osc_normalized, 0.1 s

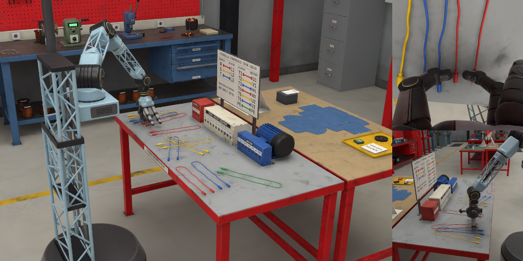R 578 486 18, 2 -8 -100, 16 -98 8, 20, tips 0 -23 158, 30 122 159, 0 20 160, -30 125 157. Camera -655 -2411 1222, 45 81 -38, 87 -49 0

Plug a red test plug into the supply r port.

[0.001, -0.004, -0.009, 0.000, 0.000, 0.000, 0.75, 0.000, 0.000, 0.000, 0.000, 0.000, 0.000, 0.000, 0.000, 0.000, 0.000, 0.000, 0.000]
